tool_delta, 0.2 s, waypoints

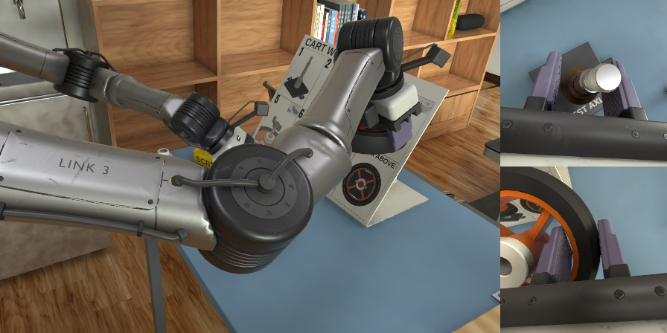R 244 324 652, 41 88 23, 50 0 -87, 31. L 41 476 754, 76 64 -9, -12 0 -99, 44. Base. Camera 556, 2 52 85, 100 -4 0

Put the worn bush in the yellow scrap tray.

R501500498501500501469 L501500499500500500460 B500500500
